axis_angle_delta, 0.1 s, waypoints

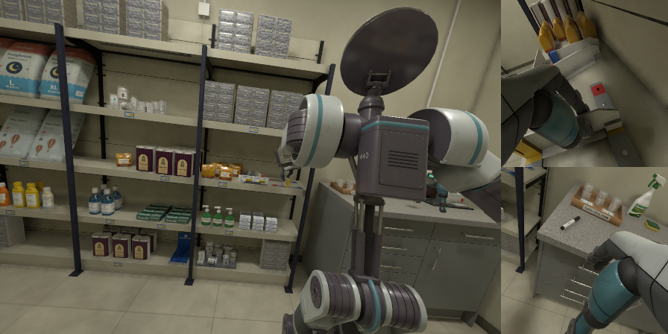R 331 -521 155, -4 14 -99, 100 1 -4, 119, tips 21 -14 152, 30 130 154, 6 130 155. L 929 118 41, 23 10 -97, 16 -99 -6, 0, tips 22 -49 152, 30 -65 154, 2 -67 154. Base. Camera -584 347 403, 98 5 -20, 8 -99 12

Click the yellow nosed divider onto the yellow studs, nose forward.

right position: 0.4 0.0 0.3; rotation: -0.17 -0.96 0.20 0.1; thumb: 0.0 0.0 0.0; index: 0.0 0.0 0.0; middle: 0.0 0.0 0.0
left position: 0.0 0.2 0.0; rotation: -0.17 0.96 -0.21 0.7; thumb: 0.7 -4.8 -2.8; index: -0.2 3.4 -2.0; middle: 0.5 1.7 -1.0
base: 0.0 0.0 0.0
